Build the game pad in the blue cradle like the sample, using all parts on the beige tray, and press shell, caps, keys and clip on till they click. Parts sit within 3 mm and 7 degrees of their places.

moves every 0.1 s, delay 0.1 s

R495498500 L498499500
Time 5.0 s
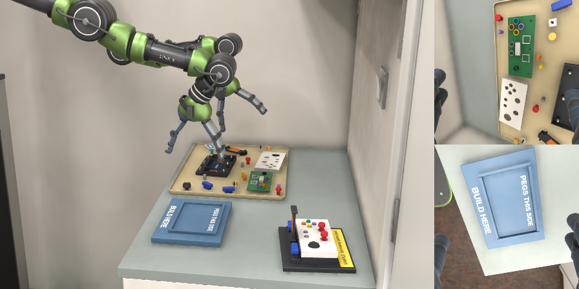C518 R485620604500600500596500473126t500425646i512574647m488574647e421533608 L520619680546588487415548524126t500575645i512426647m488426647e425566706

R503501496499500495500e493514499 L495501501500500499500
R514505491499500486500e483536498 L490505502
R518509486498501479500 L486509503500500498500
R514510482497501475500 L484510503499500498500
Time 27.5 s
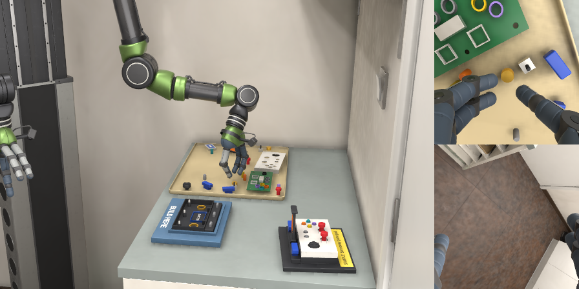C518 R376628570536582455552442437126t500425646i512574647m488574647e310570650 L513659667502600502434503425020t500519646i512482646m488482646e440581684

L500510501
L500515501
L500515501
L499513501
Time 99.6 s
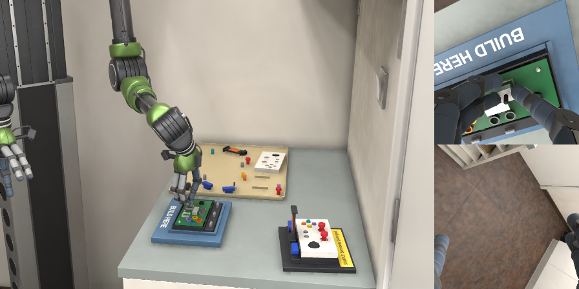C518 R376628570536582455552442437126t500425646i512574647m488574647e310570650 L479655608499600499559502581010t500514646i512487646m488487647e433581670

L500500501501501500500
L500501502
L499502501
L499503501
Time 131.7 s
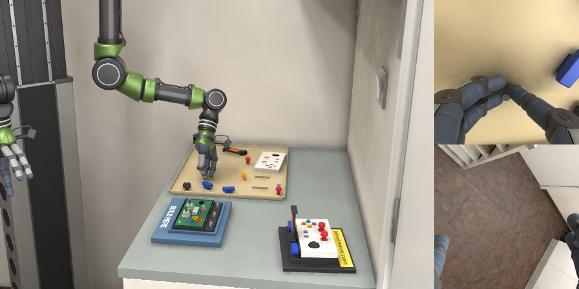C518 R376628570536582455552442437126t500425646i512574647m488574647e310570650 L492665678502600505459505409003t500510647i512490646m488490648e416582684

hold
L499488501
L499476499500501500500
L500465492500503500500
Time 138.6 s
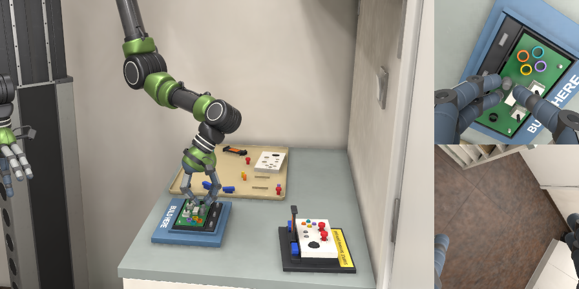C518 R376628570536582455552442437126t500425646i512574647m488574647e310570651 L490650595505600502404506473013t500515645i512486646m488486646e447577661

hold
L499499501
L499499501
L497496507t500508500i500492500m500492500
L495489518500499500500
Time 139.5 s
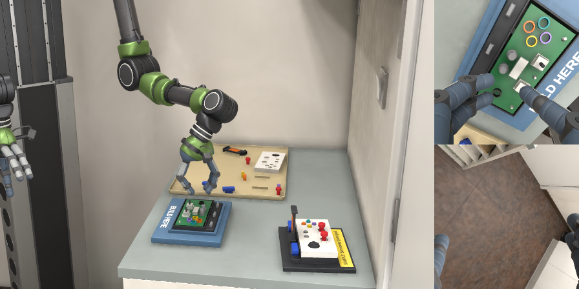C518 R376628570536582455552442437126t500425646i512574647m488574647e310570651 L487646609505600501405505469028t500523645i512478646m488478646e438580673

L484499568500493501500
L483503569500493500500
L483506569500493500500
L483510568501493501500
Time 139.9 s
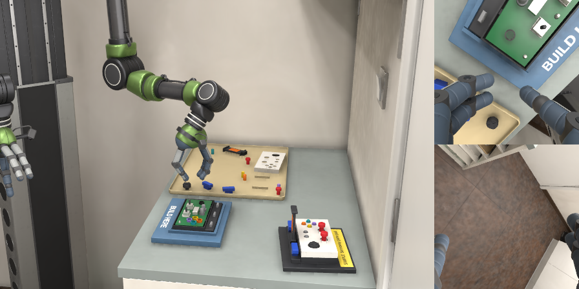C518 R376628570536582455552442437126t500425646i512574647m488574647e310570650 L481646633504600501408504461028t500523645i512478646m488478647e423582686

L485514563501493501500
L486519557501494501500
L489523546501495500500
L492525532
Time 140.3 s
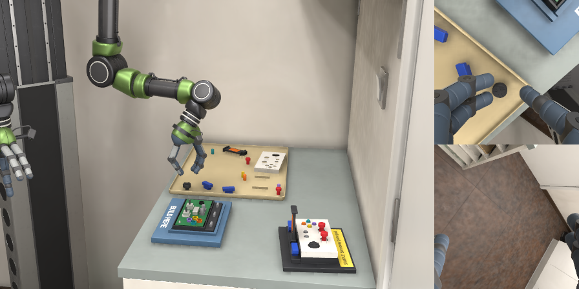C518 R376628570536582455552442437126t500425646i512574647m488574647e310570650 L477652653503600501411503454028t500523645i512478646m488478647e411581690

L495522519
L498513509500499500500
hold
hold
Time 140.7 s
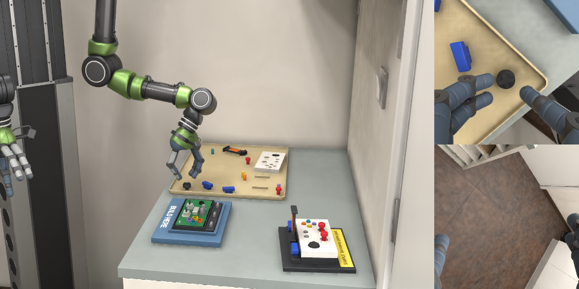C518 R376628570536582455552442437126t500425646i512574647m488574647e310570650 L476658658503600501412503452028t500523645i512478646m488478647e409581689

L499500500
hold
L499501500
L500506499
L500512499
L501516499
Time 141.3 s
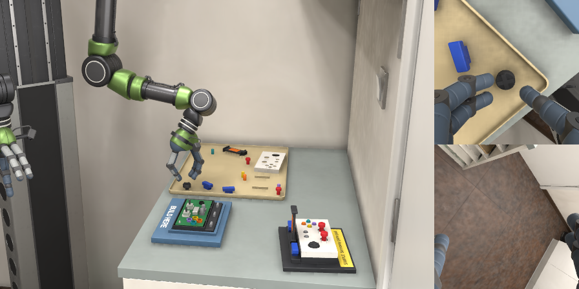C518 R376628570536582455552442437126t500425646i512574647m488574647e310570650 L476660658503600501412503452028t500523645i512478646m488478647e410581689

L500516500
L500513500
L500510501
L500506501
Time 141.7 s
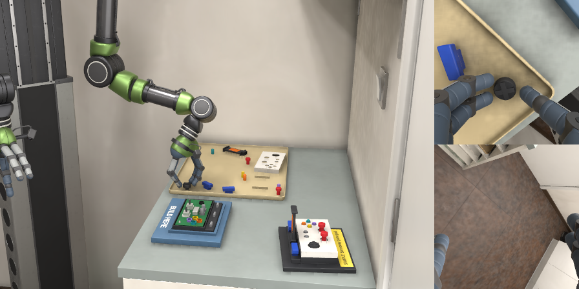C518 R376628570536582455552442437126t500425646i512574647m488574647e310570650 L476665658503600501412503452028t500523645i512478646m488478647e411581689

hold
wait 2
Lt500497500i500504500m500504500
Lt500496500i500505500m500505500
Li500504500
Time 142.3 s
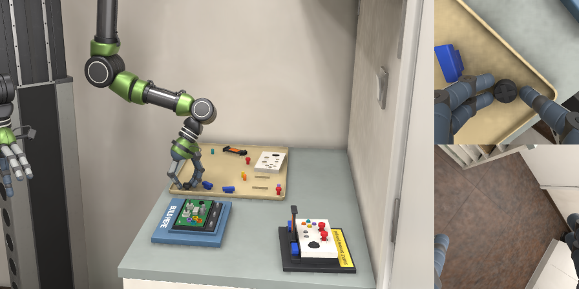C518 R376628570536582455552442437126t500425646i512574647m488574647e310570650 L476665658503600501412503452024t500521645i512480646m488480647e412581689

Lt500497499i500503499m500503499
Lt500490496i500508497m500508497
Lt500484493i500513495m500512495
L500498500t500485494i500512496
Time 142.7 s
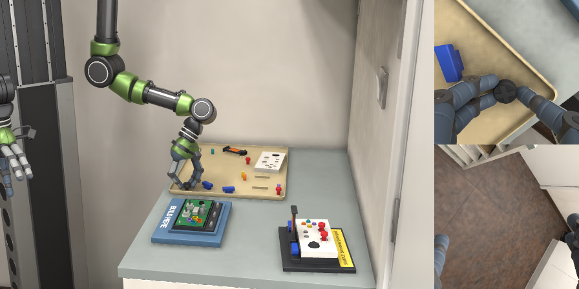C518 R376628570536582455552442437126t500425646i512574647m488574647e310570650 L476665658503600501412503452017t500517644i512483646m488483646e412581689

L500488500t500486495i500512496m500512496
L500477499t500486495i500512496m500513496
L501469494501498500500
L504467486502495501500
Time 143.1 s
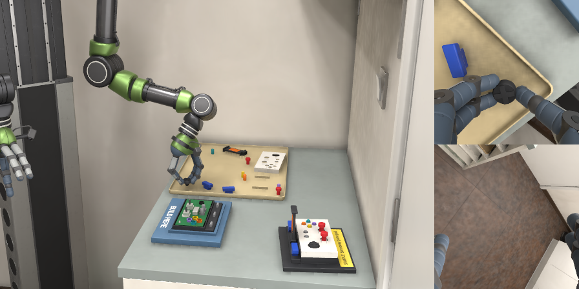C518 R376628570536582455552442437126t500425646i512574647m488574647e310570650 L476659657503600501412503452016t500517644i512484646m488483646e410581689

L509470472504490502500t500487495i500511496m500512496
L514474458506485504500t500488496i500510497m500511496
L518481447507481506500t500489496m500510496
L519487440507478507500i500509497
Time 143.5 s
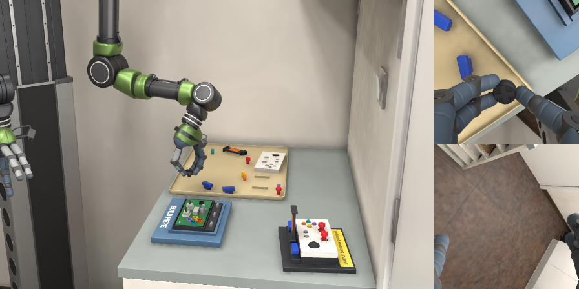C518 R376628570536582455552442437126t500425646i512574647m488574647e310570650 L480650645499600508421504439017t500517644i512484646m488483646e418582688

L520494438506477508500t500490497
L519499438506477508500m500509497
L518504443505478507500i500508497
L516509450504480507500m500508497
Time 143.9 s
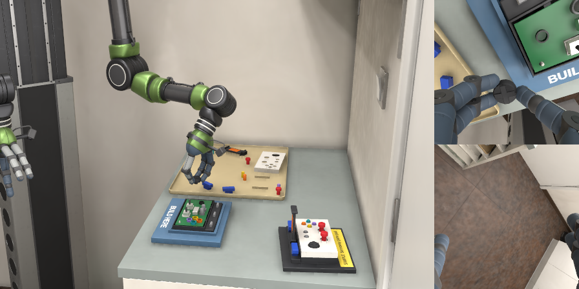C518 R376628570536582455552442437126t500425646i512574647m488574647e310570650 L486649624486598515439504421017t500518644i512484646m488484646e434581678

L512514462503485505500t500491497
L508517474501490503500i500507498
L504513486500495501500
Lm500507498
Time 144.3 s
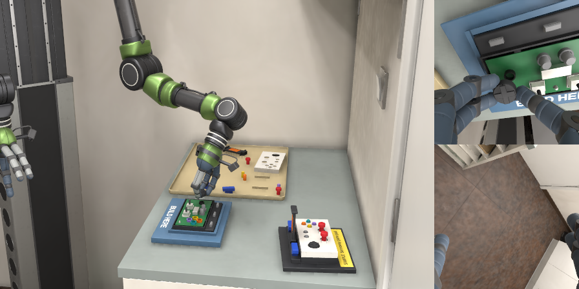C518 R376629570536582455552442437126t500425646i512574647m488574647e310570650 L490654613479597515451503413017t500518644i512484646m488483646e443579671

Lt500492498
hold
L499499501500500500500
Lt500493498i500506498m500506498
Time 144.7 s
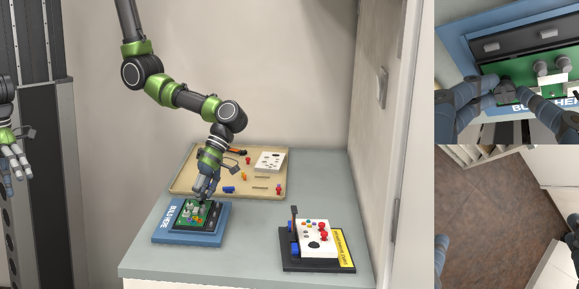C518 R376628570536582455552442437126t500425646i512574647m488574647e310570650 L490655613479597515452503412017t500518645i512484646m488483646e443579671

Lt500494498i500505498
L499500500t500495498i500504498m500505498
L499501501501499500500t500496499i500504499m500504499
L499502501i500503499
L499503501t500494498i500504499m500505499
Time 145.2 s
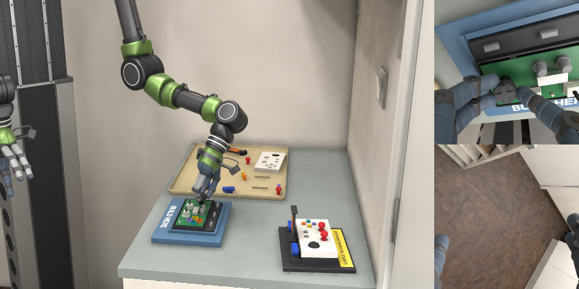C518 R376628570536582455552442437126t500425646i512574647m488574647e310570650 L490655613479597515452504412018t500518645i512483646m488483646e444579671

hold
L499502501t500493498i500505498m500506498
L500501501t500494498
L501501500
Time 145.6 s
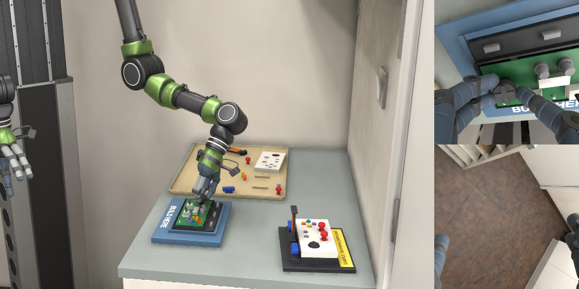C518 R376628570536582455552442437126t500425646i512574647m488574647e310570650 L489656613479596516453504412018t500518645i512483646m488483646e444579670

L500501500498500496500i500505499m500505498
L498501501495500490500
L495501503493500486500
L495500504492500484500
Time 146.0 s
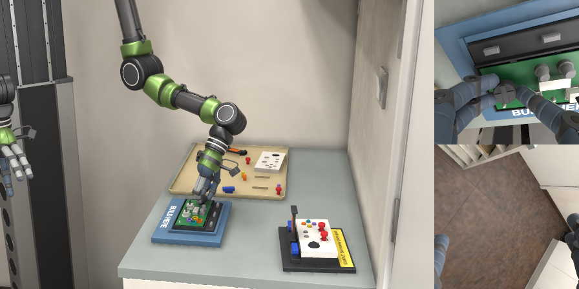C518 R377629570536582455552442437126t500425646i512574647m488574647e310570650 L490657613485598513453504412018t500518645i512483646m488483646e439580674

L495500503492500486500
L496500502494500489500
hold
L499500501498500497500
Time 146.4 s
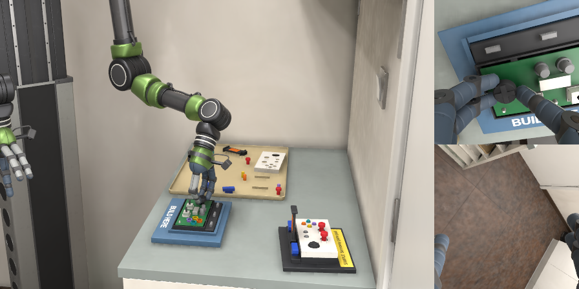C518 R376628570536582455552442437126t500425646i512574647m488574647e310570650 L489657613500600504453504412018t500518645i512483646m488483646e431582680

hold
hold
hold
Lt500496499i500503499m500504499
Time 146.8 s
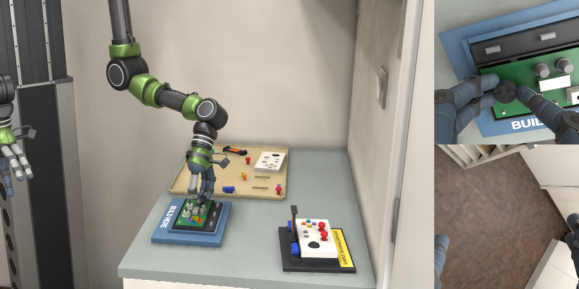C518 R376628570536582455552442437126t500425646i512574647m488574647e310570650 L489657613502600503453503412018t500518645i512483646m488483646e431582680

Lt500499500i500501500m500501500
Lt500501500i500499500m500499500
Lt500502500i500498500m500498500
Lt500503500i500496500m500497500
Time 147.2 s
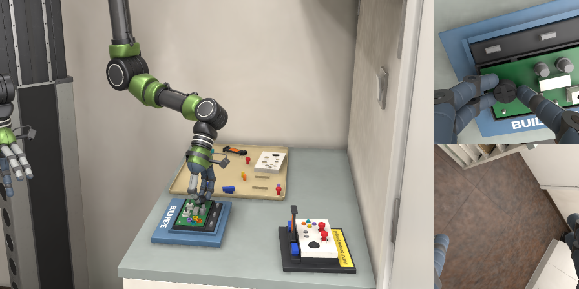C518 R376628570536582455552442437126t500425646i512574647m488574647e310570650 L489657613502600503453503412021t500520645i512482647m488482646e431582680

Lt500504500i500496500m500496500
Lt500503500i500496500
Lt500502500i500497500m500497500
Lt500501500
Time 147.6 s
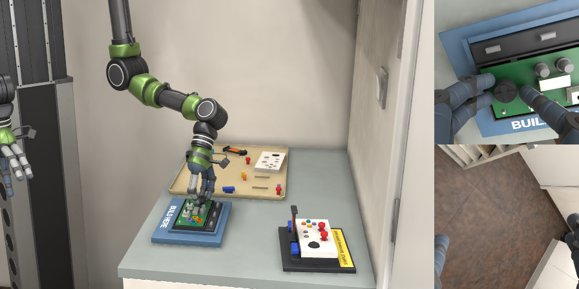C518 R376628570536582455552442437126t500425646i512574647m488574647e310570650 L489657613502600503453503412029t500523645i512478647m488478646e431582680

L499496500t500501500
L499492500m500499500
L499485500
L499480501
L499483500
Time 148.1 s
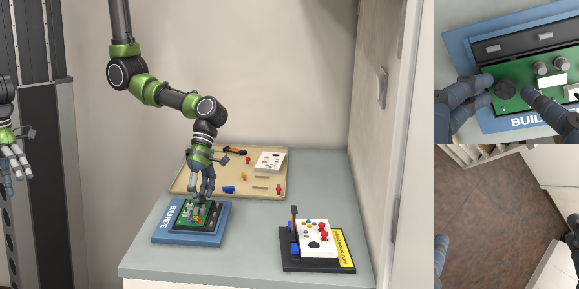C518 R376628570536582455552442437126t500425646i512574647m488574647e310570650 L489654613502600503453503412030t500524645i512477647m488477646e430582681

hold
hold
hold
hold
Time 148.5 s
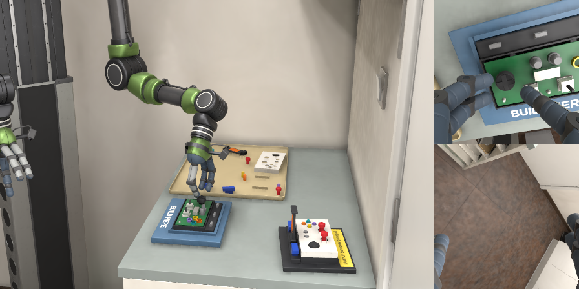C518 R376628570536582455552442437126t500425646i512574647m488574647e310570650 L488651613502600503453503412030t500524645i512477647m488477646e430582681

hold
L505493512500495500500t500497500i500504500m500504500
L511487525500489500500t500496500i500505500m500505500
L519486541500481500500t500496500i500505500
L523489551501475500500t500496500i500505500m500505500
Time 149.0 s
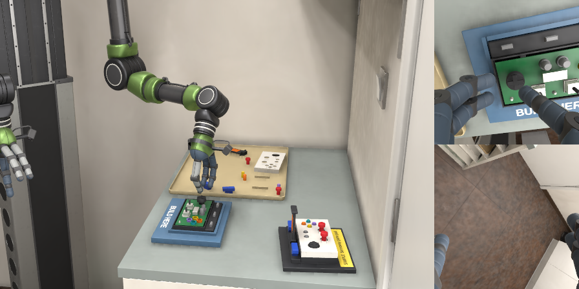C518 R376628570536582455552442437126t500425646i512574647m488574647e310570650 L492648620501600503463503407023t500521645i512481647m488481646e427582683

L527493559501470500500t500496500i500504500m500504500
L528495563501468499500t500497499i500502499m500502499
L530498565501466499500t500488495i500510496m500510496
L530500565501466500500t500497499i500503499m500502499
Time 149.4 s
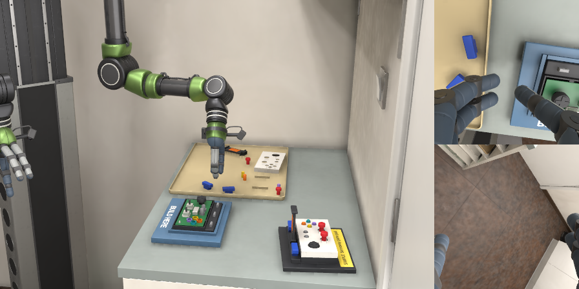C518 R376628570536582455552442437126t500425646i512574647m488574647e310570650 L502646640500600504499504400013t500516644i512486645m488485645e422582686

L531502565501465500500t500491497i500508498m500508498
L530505565501466500500t500487494i500511496m500511496
L530508565502466499500t500502501i500499501m500498501
L530510563502467499500t500509504i500493503m500493503
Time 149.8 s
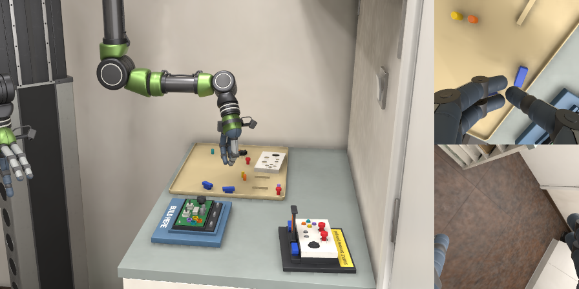C518 R376628570536582455552442437126t500425646i512574647m488574647e310570650 L513647662498600503539504408000t500505640i512495643m488494643e422582685

L528514559501470500500m500491504
L525517552501474500500t500506503
L518521540501480500500
L513522527501487499500
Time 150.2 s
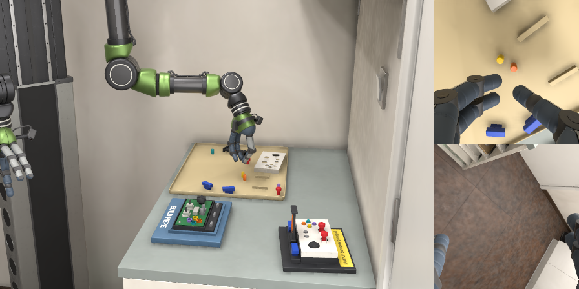C518 R376628570536582455552442437126t500425646i512574647m488574647e310570650 L522653681496600503567505426013t500516645i512486647m488485647e427582685

L507516515501493499500
L503508506
hold
L499500500
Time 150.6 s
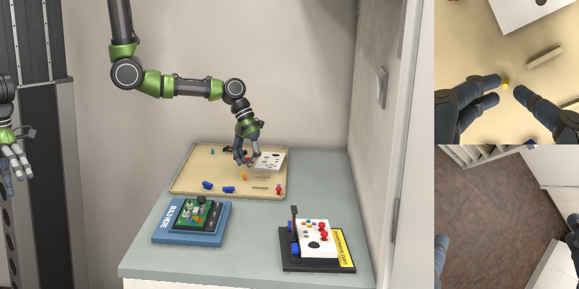C518 R376628570536582455552442437126t500425646i512574647m488574647e310570650 L524657684497600503571505430014t500516645i512486647m488485647e429582685

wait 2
L498502500
L497504500
L497507500
L498509500
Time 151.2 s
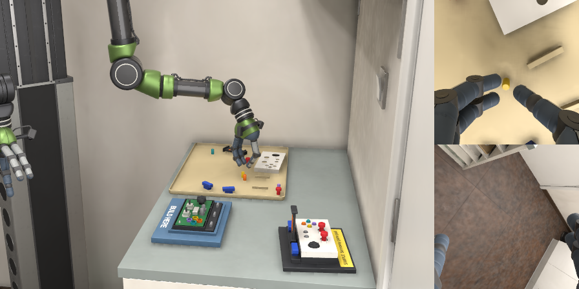C518 R376628570536582455552442437126t500425646i512574647m488574647e310570650 L523658684497600504571505430014t500516645i512486647m488485647e429582685

L498512500
L498514501
L499513501
L499510501
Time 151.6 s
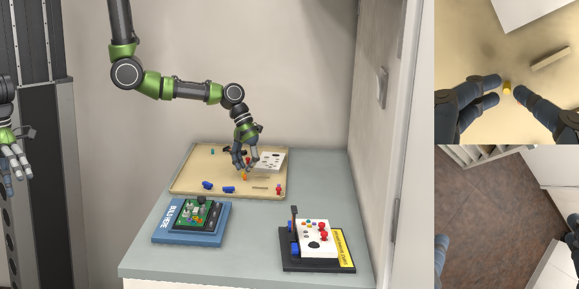C518 R376628570536582455552442437126t500425646i512574647m488574647e310570650 L523662685497600504571505430014t500516645i512486647m488485647e430582685

L500506500
hold
hold
hold
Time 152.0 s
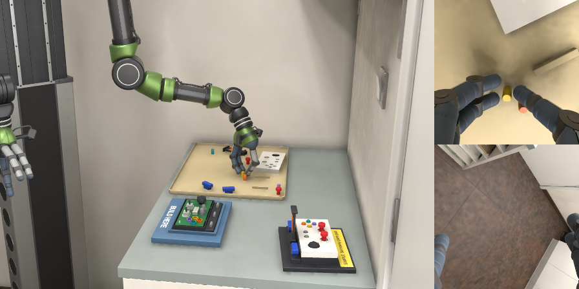C518 R376628570536582455552442437126t500425646i512574647m488574647e310570650 L523665685497600504571505430014t500516645i512486647m488485647e431582685

Lt500495500i500505500m500505500
hold
hold
hold
Lt500497500m500503500
